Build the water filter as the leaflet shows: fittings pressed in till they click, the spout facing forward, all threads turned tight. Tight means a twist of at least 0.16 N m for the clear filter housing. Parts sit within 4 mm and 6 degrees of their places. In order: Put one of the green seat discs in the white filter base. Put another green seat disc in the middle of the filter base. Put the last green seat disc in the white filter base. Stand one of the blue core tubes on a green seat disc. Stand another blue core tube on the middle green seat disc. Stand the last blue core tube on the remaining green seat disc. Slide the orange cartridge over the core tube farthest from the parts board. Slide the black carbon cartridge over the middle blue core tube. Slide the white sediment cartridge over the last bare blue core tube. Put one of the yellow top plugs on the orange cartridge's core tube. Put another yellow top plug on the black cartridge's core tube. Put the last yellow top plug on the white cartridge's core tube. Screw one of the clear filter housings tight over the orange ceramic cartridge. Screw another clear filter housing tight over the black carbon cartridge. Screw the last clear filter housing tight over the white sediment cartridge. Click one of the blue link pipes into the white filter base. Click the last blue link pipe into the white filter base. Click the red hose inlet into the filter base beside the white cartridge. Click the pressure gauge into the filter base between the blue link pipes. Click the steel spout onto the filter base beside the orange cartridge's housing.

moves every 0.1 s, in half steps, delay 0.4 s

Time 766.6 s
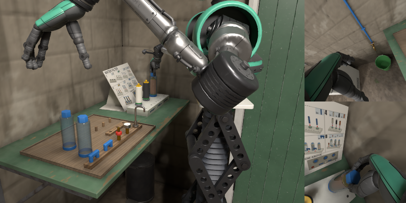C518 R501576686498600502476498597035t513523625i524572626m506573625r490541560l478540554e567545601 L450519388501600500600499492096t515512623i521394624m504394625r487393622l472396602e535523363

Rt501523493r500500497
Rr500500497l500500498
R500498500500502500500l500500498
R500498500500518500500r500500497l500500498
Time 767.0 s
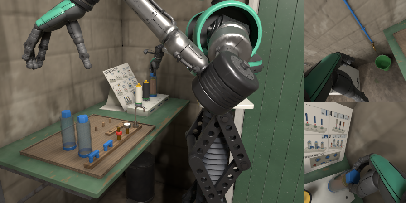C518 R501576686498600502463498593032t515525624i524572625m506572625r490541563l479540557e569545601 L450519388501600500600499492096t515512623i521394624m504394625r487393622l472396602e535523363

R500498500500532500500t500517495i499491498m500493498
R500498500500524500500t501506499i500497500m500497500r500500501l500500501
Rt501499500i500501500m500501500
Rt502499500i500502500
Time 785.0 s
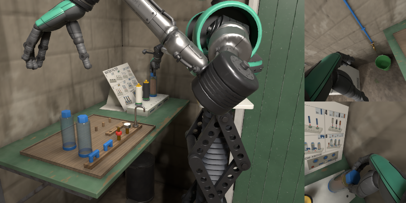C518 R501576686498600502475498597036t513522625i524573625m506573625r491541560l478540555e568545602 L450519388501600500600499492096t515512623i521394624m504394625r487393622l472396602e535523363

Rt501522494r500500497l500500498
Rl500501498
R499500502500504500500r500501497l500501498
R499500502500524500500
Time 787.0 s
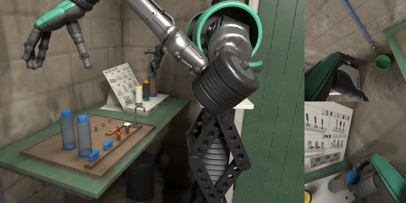C518 R501576686498600502469498595032t514524624i523571626m507571625r490541559l479540554e568545601 L450519388501600500600499492096t515512623i521394624m504394625r487393622l472396602e535523363

R500500500500496500500t502505500i500498500m499498500r499500507l500499506
R500500500500482500500t502514497i499493499m499494499r499500504l500499504
R500500500500470500500t502522494i499489497m499490497r500501500l501500500
R502500501500478500500t502524493i499488497m500489497r500500497
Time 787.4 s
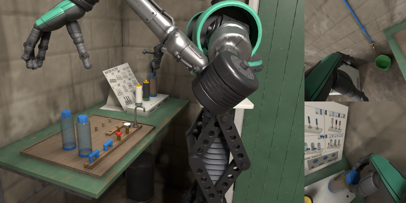C518 R501576686498600502476498597035t513523625i524572626m507573625r491541560l479540554e568544602 L450519388501600500600499492096t515512623i521394624m504394625r487393622l472396602e535523363

R500498500500490500500i499488497r500500497
R500498500m500490497r500500497l500500498
R500498500500502500500t501522494l500500498
R500498500500520500500r500501497l500500498
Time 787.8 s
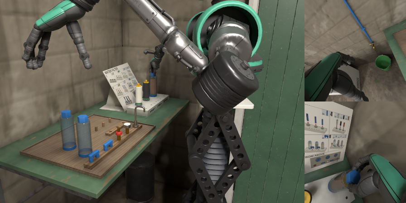C518 R501577686498600502462498593032t514525624i524572625m506572625r490541563l479540557e570544602 L450519388501600500600499492096t515512623i521394624m504394625r487393622l472396602e535523363

R500498500500534500500t500517495i499491498m500492497r500500498
R500498500500524500500t501506499i500497500m500497500r500500501l500500501
Rt501500500i500501500m500501500
Rt502499500i500502500
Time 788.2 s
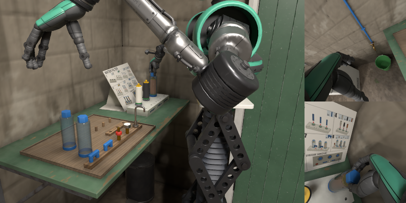C518 R501577686498600502463498593032t514525624i524571625m506572625r490541559l479540554e569544602 L450519388501600500600499492096t515512623i521394624m504394625r487393622l472396602e535523363

R500500500500496500500t502505499i499497499m500497499r500499506l500499505
R500500500500482500500t502514497i499492499m499493498r500500504l501499503
R500500500500470500500t502522494i499489498m499489497r500501500l501500500
R500500500500476500500t502524494i499488498m499489497r500500497
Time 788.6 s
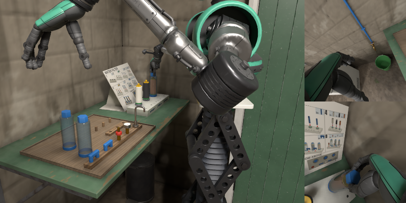C518 R501576686498600502476498597035t513523625i524572626m507573626r490541560l478540555e568544602 L450519388501600500600499492096t515512623i521394624m504394625r487393622l472396602e535523363

Rt501524493r500500497
Rm500490497r500500497l500500498
R500500500500504500500t501523493l500500498
R500500500500518500500r500500497l500501498
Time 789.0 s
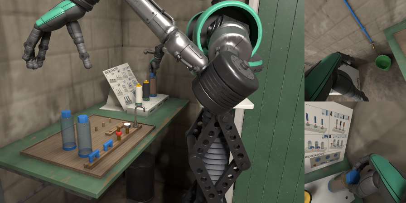C518 R501576686499600502463498593032t515524624i524571625m506571625r490541562l479539557e570544602 L450519388501600500600499492096t515512623i521394624m504394625r487393622l472396602e535523363

R500500500500532500500t501517496i499491498m500492498
R500500500500524500500t501506499i500497499m500497499r500500501l500500501
Rt501499500i500501500m499500500
Rt501499500i500502500m499501500
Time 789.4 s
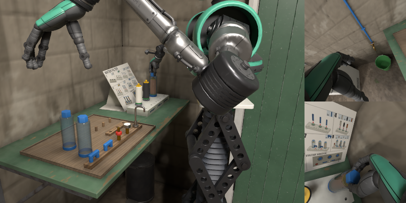C518 R501576686498600502463498593032t514525624i524571626m506571625r490541559l479540554e569544602 L450519388501600500600499492096t515512623i521394624m504394625r487393622l472396602e535523363

R500500500500496500500t502505499i499498499m500498499r500499507l500499505
R500500500500482500500t502514497i499493499m500493498r500500504l500500503
R500500500500470500500t503522495i499489498m500490497r499501500l500501500
R502498501500476500500t502524494i499488498m500489497r500500497l501501497
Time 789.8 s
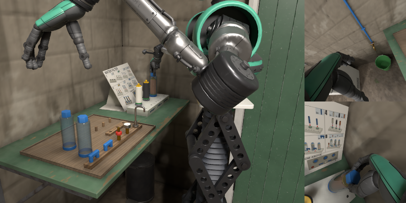C518 R501576686498600502476498597035t513523625i524572626m506573626r491541560l479540555e568544602 L450519388501600500600499492096t515512623i521394624m504394625r487393622l472396602e535523363

Rr500500497
Rr500500497l501501498
R500500500500504500500t501523493l500501498
R500500500500518500500r500500497l500500498
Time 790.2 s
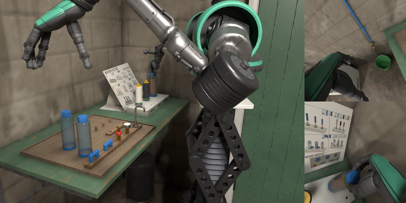C518 R501577686499600502463498593032t515524624i524571625m506571625r490541563l478540557e570544602 L450519388501600500600499492096t515512623i521394624m504394625r487393622l472396602e535523363

R500500500500532500500t500517496i499491498m499492498r500500498l500500499
R500500500500524500500t501506499i500497499m500497499r500500501
Rt501499500i500501500m500500499l500500501
Rt502499500i500502500m500501500
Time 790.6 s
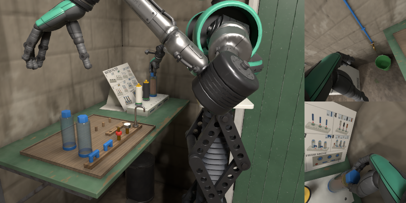C518 R501576686499600502463498593032t514525624i524571626m507572625r490541559l479541554e569544602 L450519388501600500600499492096t515512623i521394624m504394625r487393622l472396602e535523363

R500500500500496500500t502505499i499498500m499498500r500500507l500498506
R500498500500482500500t502515497i499493499m499493499r500500504l501499504
R500498500500470500500t502522494i499489498m499489497r500501500l501500501
R500500500499476502500t502524493i499488497m500489496r500500497l501501497
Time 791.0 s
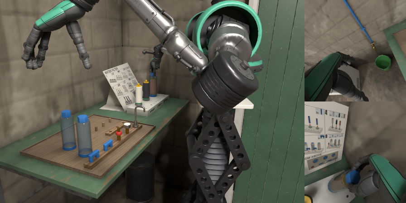C518 R501576686499600502476498597035t514523625i524572625m507573625r490541560l478541554e568545602 L450519388501600500600499492096t515512623i521394624m504394625r487393622l472396602e535523363

Rr500500497
Rt501523493r500500497l500500498
R500498500500504500500l500500498
R500498500500520500500r499500497l500500498
